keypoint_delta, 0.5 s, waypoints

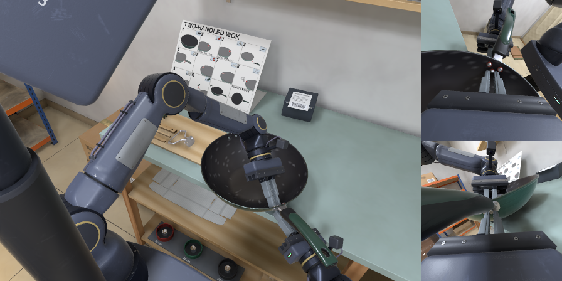R 192 691 461, -44 -7 89, 85 29 44, 7. L 178 680 493, 25 54 -81, -81 -34 -47, 8. Base. Camera 746, 0 67 74, 100 0 0

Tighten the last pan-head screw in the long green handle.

R500500501504501501496498497 L484501493539517522536481507 B500500500
